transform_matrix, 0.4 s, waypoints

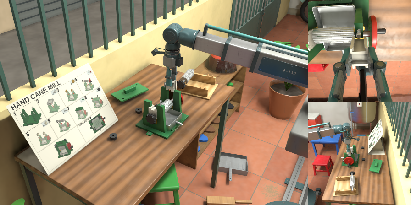R 690 122 187, 0 0 -100, -1 -100 0, 26. Camera 77 1194 883, 46 -70 -55, -84 -55 0
matrix: 1.000 -0.008 0.001 0.690 -0.008 -1.000 0.004 0.122 0.001 -0.004 -1.000 0.187; gripper: 0.026

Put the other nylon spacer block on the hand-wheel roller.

matrix: 1.000 -0.009 0.003 0.690 -0.009 -1.000 0.005 0.122 0.003 -0.005 -1.000 0.134; gripper: 0.015
